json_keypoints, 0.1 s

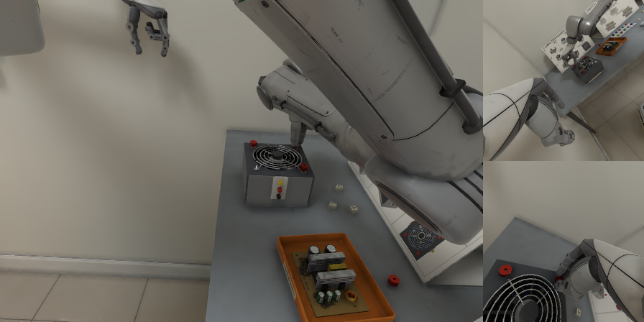R 622 -139 112, 3 2 -100, 94 33 3, 8, tips 17 38 134, 25 62 134, 7 63 134, -11 45 64. L 496 255 273, 0 0 -100, -56 83 0, 31, tips 13 -18 134, 16 -84 136, 7 -47 80, -11 -43 71. Base. Camera -1 -447 438, 69 52 -50, 63 -77 7
{"right": {"points": [618.3, -141.3, 232.1, 608.6, -143.1, 111.7, 634.7, -134.2, 112.7], "thumb": [16.6, 38.3, 133.8], "index": [25.0, 61.6, 134.3], "middle": [7.1, 62.6, 134.3], "ring": [-10.6, 44.6, 64.3]}, "left": {"points": [496.4, 254.9, 392.6, 481.9, 276.0, 272.6, 510.8, 233.3, 272.7], "thumb": [13.2, -17.8, 134.4], "index": [16.3, -84.1, 135.8], "middle": [6.9, -46.8, 79.9], "ring": [-10.8, -43.5, 71.4]}, "base": [0.0, 0.0, 0.000]}

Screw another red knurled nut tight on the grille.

{"right": {"points": [617.1, -136.7, 230.3, 612.6, -136.0, 109.9, 632.3, -139.3, 110.9], "thumb": [15.4, 43.3, 132.2], "index": [24.8, 61.3, 134.2], "middle": [6.6, 59.4, 133.3], "ring": [-10.6, 44.0, 63.8]}, "left": {"points": [496.9, 255.3, 392.2, 482.4, 276.4, 272.2, 511.2, 233.8, 272.2], "thumb": [13.1, -17.8, 134.5], "index": [16.3, -84.0, 135.8], "middle": [6.9, -47.0, 80.0], "ring": [-10.8, -43.5, 71.6]}}
